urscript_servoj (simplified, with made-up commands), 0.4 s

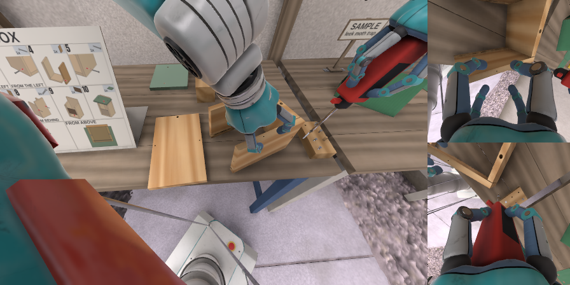R joints 70 22 -62 71 -101 88 -76, 494 -47 1072, -9 13 -99, 70 -69 -15, 34, tips 0 -25 122, 22 0 122, 0 23 122, -25 0 122. L joints 57 38 -89 126 25 -73 -55, 349 71 999, 44 -27 -86, 88 33 34, 56, tips 0 34 123, 34 0 123, 0 -35 123, -34 0 123. Torso joints 642. Base. Head 35 55. Camera 136 42 1225, 47 33 -82, 57 -82 0
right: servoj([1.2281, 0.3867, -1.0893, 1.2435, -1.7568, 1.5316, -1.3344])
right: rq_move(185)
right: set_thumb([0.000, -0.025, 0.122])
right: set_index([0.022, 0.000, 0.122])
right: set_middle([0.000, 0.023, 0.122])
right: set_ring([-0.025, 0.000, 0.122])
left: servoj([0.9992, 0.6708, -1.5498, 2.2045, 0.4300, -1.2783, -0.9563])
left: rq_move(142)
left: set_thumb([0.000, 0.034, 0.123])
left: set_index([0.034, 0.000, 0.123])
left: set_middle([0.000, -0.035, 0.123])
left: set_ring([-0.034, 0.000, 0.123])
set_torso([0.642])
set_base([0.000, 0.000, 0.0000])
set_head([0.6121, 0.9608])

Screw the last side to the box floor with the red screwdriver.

right: servoj([1.0295, 0.5271, -0.9676, 1.5352, -1.6766, 1.4816, -1.0828])
right: rq_move(216)
right: set_thumb([0.000, 0.014, 0.091])
right: set_index([-0.024, 0.001, 0.074])
right: set_middle([-0.002, -0.025, 0.072])
right: set_ring([0.024, 0.001, 0.070])
left: servoj([0.9999, 0.6701, -1.5494, 2.2060, 0.4304, -1.2811, -0.9555])
left: set_thumb([0.000, 0.035, 0.123])
left: set_middle([0.000, -0.036, 0.122])
left: set_ring([-0.035, 0.000, 0.123])
set_base([0.000, 0.000, 0.0001])
